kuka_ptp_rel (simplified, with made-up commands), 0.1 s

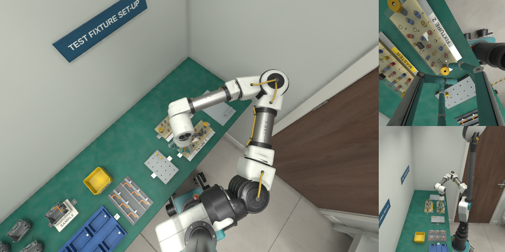R joints 116 44 -103 129 -81 81 125, 362 -88 73, 1 2 -100, -75 66 1, 46, tips 0 37 173, 22 14 200, -22 13 200. Torso joints 241. Base. Camera 152 -30 938, 33 -15 -93, -42 -91 0

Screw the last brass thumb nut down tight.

PTP_REL {A1 -0.27, A2 -0.30, A3 0.17, A4 -0.22, A5 0.22, A6 0.41, A7 -8.73}
GRIP(46.6)
SET_torso({t1 1.6})
